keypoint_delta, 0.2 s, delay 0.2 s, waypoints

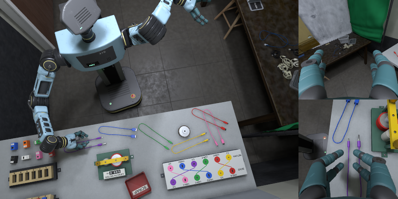R -388 1115 31, 50 86 12, 24 0 -97, 21, tips 19 -18 130, 19 19 130, -19 19 130, -19 -19 130. L 312 801 692, 93 29 -21, -28 23 -93, 112, tips 19 66 131, 19 -66 131, -19 -66 131, -19 66 131. Base. Camera 1209, 0 97 25, 100 0 0

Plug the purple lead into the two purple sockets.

R500505499495502502497502494t500498501i500501501m500501501r500499501 L501500500500500500500500500 B500500500
